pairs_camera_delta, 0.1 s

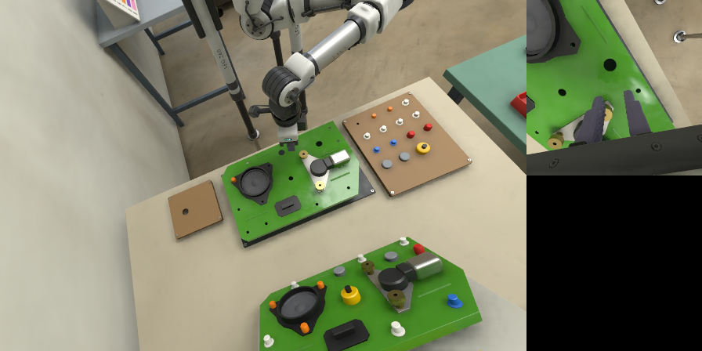R 82 -97 709, 19 40 90, 2 -92 40, 26. Base. Camera 705, -20 -39 -90

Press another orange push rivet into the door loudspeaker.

position x=+48 y=-23 z=+5 rotation rx=-0.8 ry=-2.1 rz=-5.6
